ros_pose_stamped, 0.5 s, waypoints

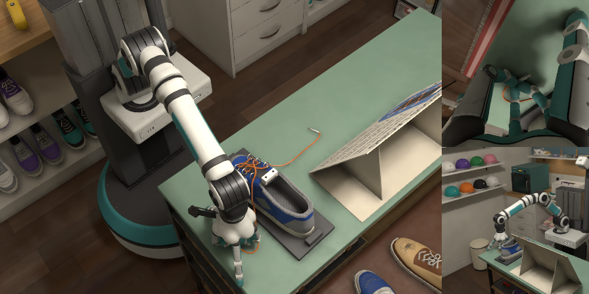R 675 -131 1, 1 0 -100, 34 94 0, 3, tips 0 -8 133, 107 -35 135, 7 9 134, -6 6 133, -105 -34 136. Base. Camera 1087 -420 1114, -48 33 -81, 66 75 -8
pose: {position: {x: 0.6755, y: -0.1307, z: 0.0009}, orientation: {x: 0.174, y: 0.985, z: 0.001, w: 0.003}}
gripper: {position: 0.0027}
thumb: {thumb_x: 0.0000, thumb_y: -0.0083, thumb_z: 0.1328}
index: {index_x: 0.1067, index_y: -0.0346, index_z: 0.1347}
middle: {middle_x: 0.0069, middle_y: 0.0087, middle_z: 0.1339}
ring: {ring_x: -0.0059, ring_y: 0.0064, ring_z: 0.1332}
little: {little_x: -0.1049, little_y: -0.0341, little_z: 0.1359}
base: {forward: 0.0000, left: 0.0000, turn_left: 0.000}

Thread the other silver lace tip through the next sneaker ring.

pose: {position: {x: 0.6754, y: -0.1303, z: 0.0152}, orientation: {x: 0.174, y: 0.984, z: 0.006, w: 0.026}}
gripper: {position: 0.0000}
thumb: {thumb_x: 0.0000, thumb_y: -0.0052, thumb_z: 0.1305}
index: {index_x: 0.1019, index_y: -0.0330, index_z: 0.1384}
middle: {middle_x: 0.0035, middle_y: 0.0041, middle_z: 0.1305}
ring: {ring_x: -0.0038, ring_y: 0.0044, ring_z: 0.1311}
little: {little_x: -0.0951, little_y: -0.0311, little_z: 0.1420}
base: {forward: 0.0000, left: 0.0002, turn_left: 0.000}
